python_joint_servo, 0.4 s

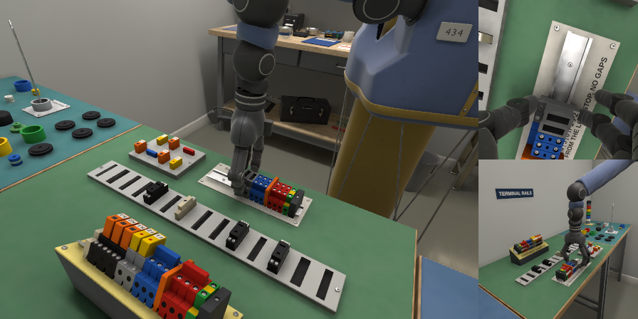R joints -28 114 9 131 -60 2 -35, 500 -505 37, 1 -1 -100, -100 9 -1, 61, tips 0 -37 177, 15 58 178, -15 36 179. Torso joints 630. Camera 983 -429 418, -81 -15 -56, -21 98 5
arm.servo_j([-0.486, 1.997, 0.153, 2.285, -1.050, 0.033, -0.616])
arm.gripper.move(0.061)
arm.move_thumb(0.000, -0.037, 0.177)
arm.move_index(0.015, 0.058, 0.178)
arm.move_middle(-0.015, 0.036, 0.179)
torso.move(0.630)

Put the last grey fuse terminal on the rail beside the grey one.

arm.servo_j([-0.487, 1.996, 0.152, 2.286, -1.050, 0.033, -0.615])
arm.gripper.move(0.083)
arm.move_thumb(0.000, -0.056, 0.176)
arm.move_index(0.015, 0.045, 0.178)
arm.move_middle(-0.015, 0.052, 0.179)
